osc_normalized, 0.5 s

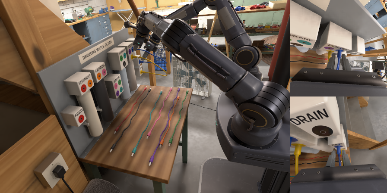R 642 -325 224, 57 14 -81, 0 -98 -18, 20. L 645 -230 329, 57 -41 -71, 0 -87 50, 20. Base. Camera 213 716 613, 34 -78 -52, -94 -33 -12

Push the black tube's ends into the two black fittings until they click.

[-0.375, -0.129, 0.171, -0.081, 0.099, -0.387, 0.64, -0.069, 0.459, -0.127, 0.059, 0.059, 0.314, 0.64, 0.000, 0.000, 0.000]
